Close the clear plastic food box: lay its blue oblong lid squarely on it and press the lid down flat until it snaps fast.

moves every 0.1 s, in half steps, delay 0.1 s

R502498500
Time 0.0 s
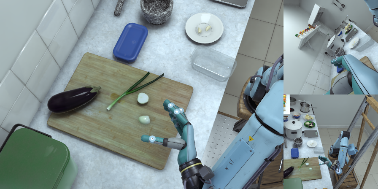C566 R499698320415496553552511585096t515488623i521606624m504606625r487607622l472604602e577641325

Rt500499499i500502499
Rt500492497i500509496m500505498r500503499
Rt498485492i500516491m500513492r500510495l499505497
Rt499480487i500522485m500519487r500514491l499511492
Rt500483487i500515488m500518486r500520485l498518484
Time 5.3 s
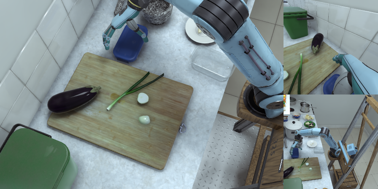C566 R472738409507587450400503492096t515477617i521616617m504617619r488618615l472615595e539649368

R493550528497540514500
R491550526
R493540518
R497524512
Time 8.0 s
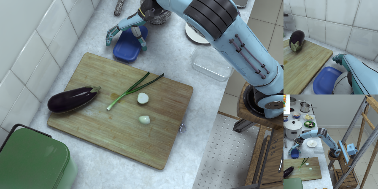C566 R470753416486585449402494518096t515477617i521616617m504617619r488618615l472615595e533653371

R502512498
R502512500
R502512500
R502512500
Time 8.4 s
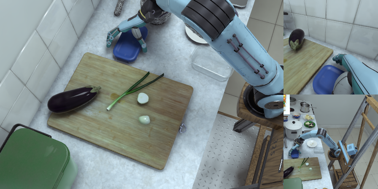C566 R471755415486585449402494518096t515477617i521616617m504617619r488618615l472615595e532654372

R502512498
R502512498
R500512498
R500512498e484512501
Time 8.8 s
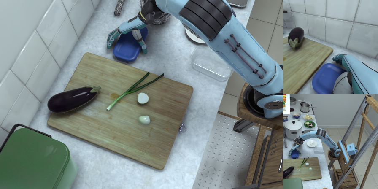C566 R471758416486585449402494518096t515477617i521616617m504617619r488618615l472615595e530655373

R502512498
R502512498
R502512498
R502512500
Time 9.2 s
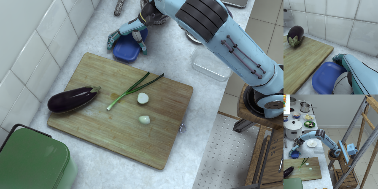C566 R470760416486585449402494518096t515477617i521616617m504617619r488618615l472615595e528657373

R502514498
R500496498r498499501
hold
Rr496499501
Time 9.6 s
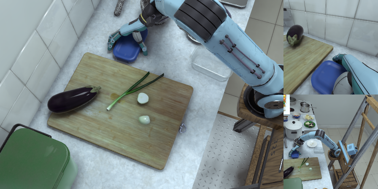C566 R471761416485585449402493518096t516476617i521616617m504617619r491619614l472615595e528657373

R502496498r497499501
hold
Rr497499500
R502492500
R502480500
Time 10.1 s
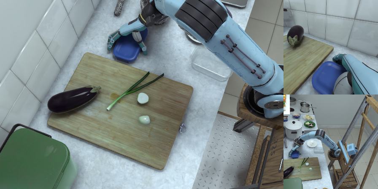C566 R470761416485585449402494518096t515476617i521616617m504617619r488618615l472615595e528657373

R502476498
R502480498r501500500l500501499
Rr502500500
Rl499500500
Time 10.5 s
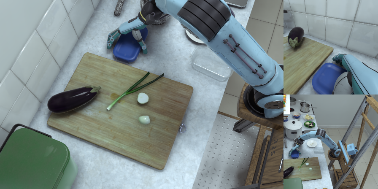C566 R471758416486585449402494518096t515477617i521616617m504617619r486617615l472615595e530655372

Rl499500500
hold
Rt502499501i501497502m500497503r500497503l498497503
Rt503507504m500491502r499492503l499495504
Rt501513506i501497502m499491502r498491503l497493505
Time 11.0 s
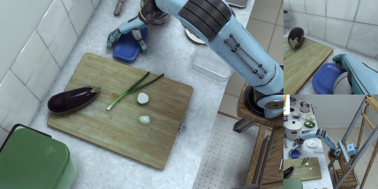C566 R471758416486585449402494518096t516476618i522615618m504616620r487616616l471612597e530655372

Rt496510504i500497502m499491502r499491503l497493505
Rt495508502i500497502m500492501r500491502l498493504
Rt497505501i500497502m500492501r501491502l501493504
Rt499505501m500493501r501491502l502493503
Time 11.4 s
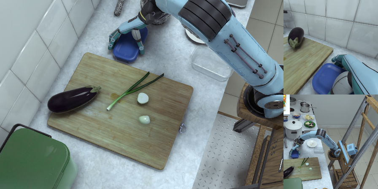C566 R471758416486585449402494518096t513489623i522611621m504604622r486604620l468603603e530655372

Rt500506501m500494501r500491501l502493503
Rt500508502i500501500m500494502r500491501l502493503
Rt498510502r500491501l502493502
Rt495511501r501491501l502493502
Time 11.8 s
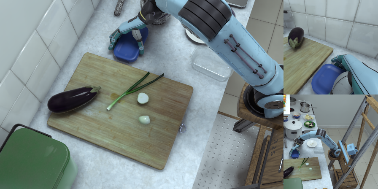C566 R471758416486585449402494518096t514490623i522610622m503601623r487596621l470596606e530655372

Ri500502499l501494502
Rl500497501
Rt494510501i500502499m501495500r501491500
hold
R502486494
R505462490
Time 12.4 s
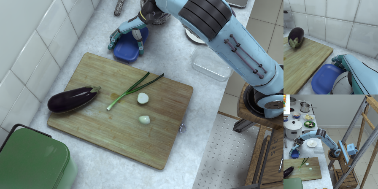C566 R471757416485585449402494518096t514491623i522613620m503600623r486596621l470593607e530655372

R515436481498492500500
R529422473498480500500e551464487
R544424466496466500500
R554432463496458498500
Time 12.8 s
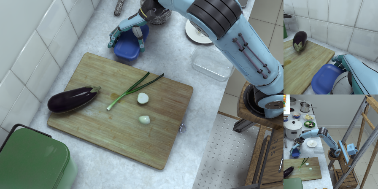C566 R472750413488584448401494515096t514490623i522614620m503600623r486596621l470593607e536651371

R562444461496452498500
R570454460496450496500
R574464458496450496500
R576470458496450496500e522488501
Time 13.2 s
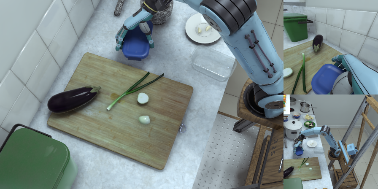C566 R482740407502584445401495490096t514490623i522614620m503600623r486596621l470593607e543646371

R578476458496450496500e518490499
R580480458496448496500
R580484458496448496500
R582486460498448496500
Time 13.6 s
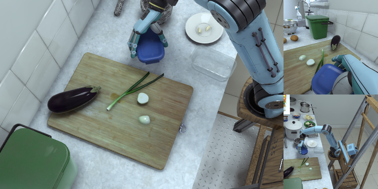C566 R496736400519582447407497462096t514490623i522614620m503600623r486596621l470593607e547644371

R584490462498448494500
R584494462498450494500
R586496462498450494500e521490489
R586498464498450494500
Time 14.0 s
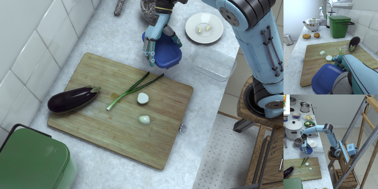C566 R510734394536581454422499437096t514490623i522614620m503600623r486596621l470593607e552642371

R588500468500448496500
R588504470500448496500
R587506474500450496500
R583508480500454494500
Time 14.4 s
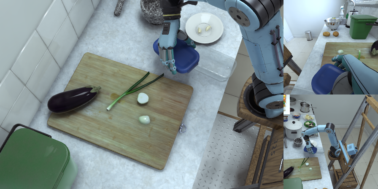C566 R525734390550580467443501418096t514490623i522614620m503600623r486596621l470593607e556640369

R575508488500458494500
R560506493500466496500
R542504498500476498500
R524502499
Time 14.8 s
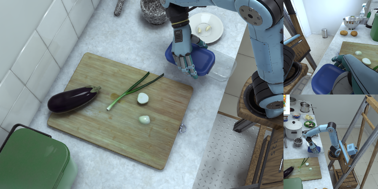C566 R536736388558579479463502407096t514490623i522614620m503600623r486596621l470593607e561638368

hold
hold
hold
R524504499
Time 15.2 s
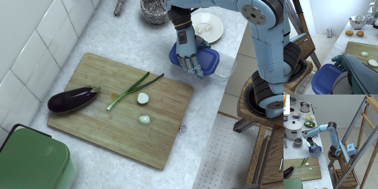C566 R540736388560578483470502405096t514490623i522614620m503600623r486596621l470593607e562638368

R548510500502500500500
R572518502
R578520502502500498500
R570520502
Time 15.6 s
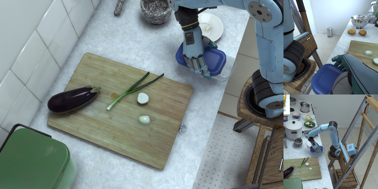C566 R548738388560578484470503405096t514490623i522614620m503600623r486596621l470593607e565637369

R556518499
R536512500
R518504499
hold
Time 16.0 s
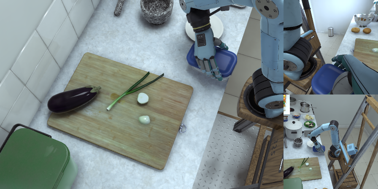C566 R557741389560578484470503405096t514490623i522614620m503600623r486596621l470593607e570636370

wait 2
R502500500
R506500500
R510502503
R512502503
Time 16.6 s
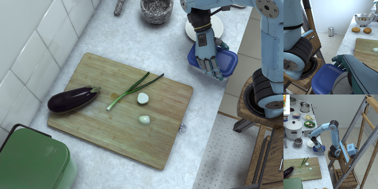C566 R557742389561578484470504405096t514490623i522614620m503600623r486596621l470593607e570636370

R514502503500500502500
R512504501500502506500
R512508501497502510500
R510510501495502512500e498502500
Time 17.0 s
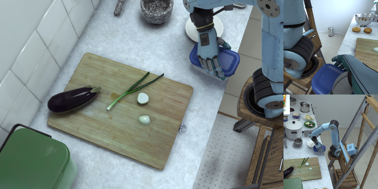C566 R559742390559579484470503405096t514490623i522614620m503600623r486596621l470593607e571636370

R508512500495500512500
R508512500497500512500
R508512500497500514500
R508512500495500514500
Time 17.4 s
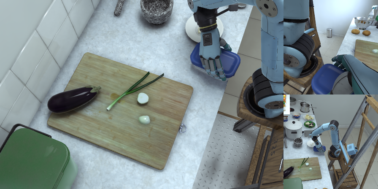C566 R560744390554582482469499405096t514490623i522614620m503600623r486596621l470593607e570636370

R506510500495500512500
R504510500498500508500
R502508500498500506500
hold
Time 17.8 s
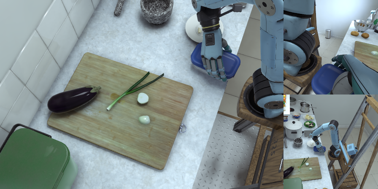C566 R561747390548585480469494405096t514490623i522614620m503600623r486596621l470593607e570636371

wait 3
Rt497506501m500497500r500495500l500498501
Rt500501500m500499500r500499500l500499500
Rt500499500m500501500r500501500l500501500
R502500498i500501499
Rt499499500i500502499m500501500r500501500l500501500
Ri500503498m500501500r500501500l500501500
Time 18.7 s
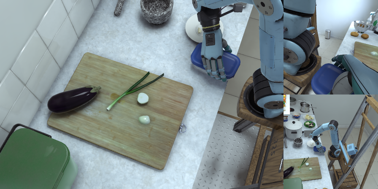C566 R561747390547586479470493405096t515488623i522614620m504602623r487597621l470595607e569636372

Rt499497499i500505497m500504500r500504500l500503499
Rt499493497i499506495m500510499r501507500l501506497
Rt499492496r501512498l502507496
Rt500497498i499501499r501511498l502507496
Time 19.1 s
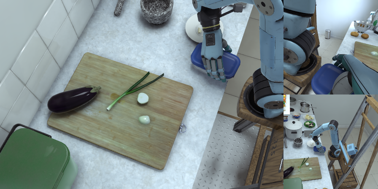C566 R561747390547586479470494405096t515485622i522619617m504606623r487601621l471599605e569636372

Ri500498501r500507498l501506497
Rt502502501i500497502l500506496
R502492500t501501501i500497502
R502480500i500497502
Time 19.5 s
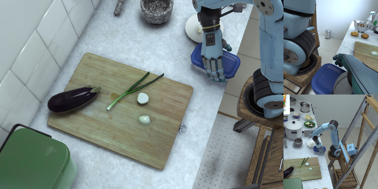C566 R561747390547585479470494405096t515482620i521619616m504612622r487612619l472606601e569636372

R502468500i500497502l499503498
R500458498t500501500i500497502
R502460504500500498500i500497502
R505466518500500496500i500497502
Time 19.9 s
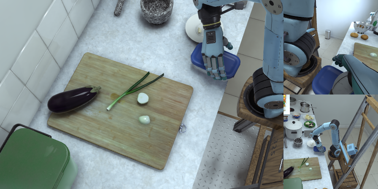C566 R561743390547586479470494405096t515482620i521615619m504612622r487612619l472609599e574635371

R508478542501500490500i500497502l500499500
R511488569503500482500
R512498581503500474500i500498501l500500499
R512504579504500468500e384536528
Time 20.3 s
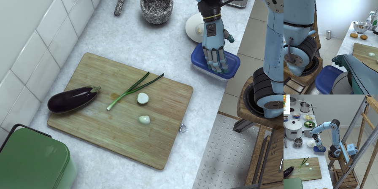C566 R562739396551584479469495405096t516483620i521612621m504612622r487612619l472607600e573635372

R511510563503500472500l499502498e397536527
R506516540
R503522520
R503526510
